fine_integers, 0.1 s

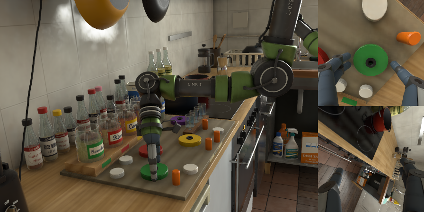R 352 -423 229, 61 -44 -65, 53 -38 76, 126, tips 0 -75 146, 12 74 147, -12 74 147. L 398 449 32, 0 0 -100, -58 81 0, 91, tips 0 55 146, 12 -54 147, -12 -54 146. Base. Camera -113 1100 460, 57 -77 -28, -81 -58 -6
35188,-42283,22943,20739,10614,4850,12610,0,-7485,14559,1151,7368,14672,-1152,7368,14672,39814,44911,3187,9646,-29877,17,9142,0,5475,14553,1151,-5389,14662,-1152,-5364,14643,0,0,0

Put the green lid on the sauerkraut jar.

35184,-42283,22946,20734,10610,4853,12610,0,-7483,14560,1152,7361,14675,-1152,7361,14675,39801,44933,2416,9650,-29900,22,9210,0,5501,14550,1151,-5426,14659,-1152,-5425,14704,2,-4,0
